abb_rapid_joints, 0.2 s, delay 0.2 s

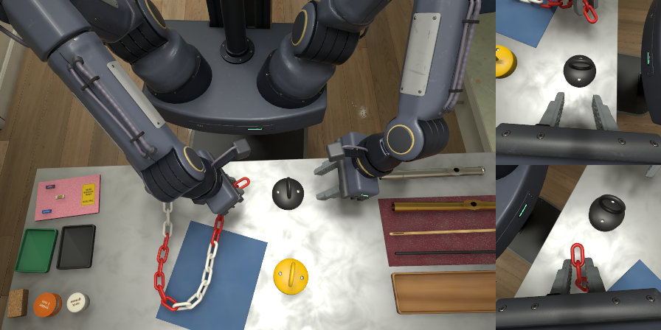R joints -25 37 5 101 1 55 82, 369 35 863, -24 29 -93, 78 63 0, 20. L joints 5 9 -11 122 14 51 -110, 351 211 870, 5 -48 -87, -99 -10 0, 42. Torso joints 415. Camera 600 118 1547, -38 -8 -92, -8 100 -5
T_ROB_R: MoveAbsJ [-24.6,36.8,5.4,101.3,1.3,55.2,82.0], vmax, fine, tool0;
T_ROB_R: g_MoveTo 19.9;
T_ROB_L: MoveAbsJ [4.7,8.6,-11.4,121.5,14.4,50.6,-110.1], vmax, fine, tool0;
T_ROB_L: g_MoveTo 41.8;
Set_torso [414.8];

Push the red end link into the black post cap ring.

T_ROB_R: MoveAbsJ [-29.1,35.2,2.2,108.2,10.0,39.1,101.0], vmax, fine, tool0;
T_ROB_R: g_MoveTo 0.0;
